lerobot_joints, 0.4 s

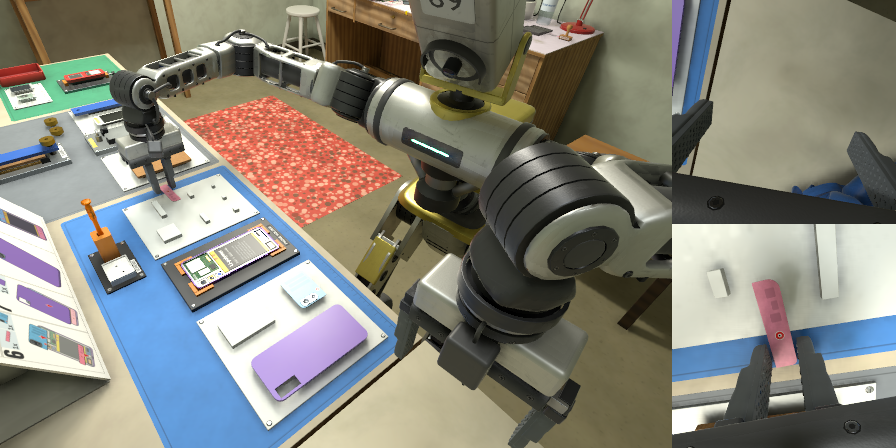R joints 117 80 -114 97 -85 92 -71, 399 -452 11, 0 0 -100, 100 -6 0, 22. L joints 133 44 -114 88 -60 99 -141, 450 250 177, 0 0 -100, 0 100 0, 110. Torso joints 232. Base. Camera 661 275 523, -56 -49 -66, -68 73 4
{"right_j1.pos": 117.2, "right_j2.pos": 79.8, "right_j3.pos": -114.2, "right_j4.pos": 96.6, "right_j5.pos": -85.0, "right_j6.pos": 92.1, "right_j7.pos": -70.5, "right_grip.pos": 20, "left_j1.pos": 133.3, "left_j2.pos": 44.1, "left_j3.pos": -114.3, "left_j4.pos": 87.7, "left_j5.pos": -60.4, "left_j6.pos": 98.9, "left_j7.pos": -140.6, "left_grip.pos": 100, "t1.pos": 232.5, "forward.pos": 0.0, "left.pos": 0.0, "turn_left.pos": 0.0}

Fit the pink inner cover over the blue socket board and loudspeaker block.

{"right_j1.pos": 117.4, "right_j2.pos": 79.8, "right_j3.pos": -114.0, "right_j4.pos": 96.6, "right_j5.pos": -84.9, "right_j6.pos": 92.5, "right_j7.pos": -70.5, "right_grip.pos": 12, "left_j1.pos": 133.3, "left_j2.pos": 44.1, "left_j3.pos": -114.3, "left_j4.pos": 87.8, "left_j5.pos": -60.5, "left_j6.pos": 98.9, "left_j7.pos": -140.5, "left_grip.pos": 100, "t1.pos": 232.5, "forward.pos": 0.1, "left.pos": 0.1, "turn_left.pos": 0.0}
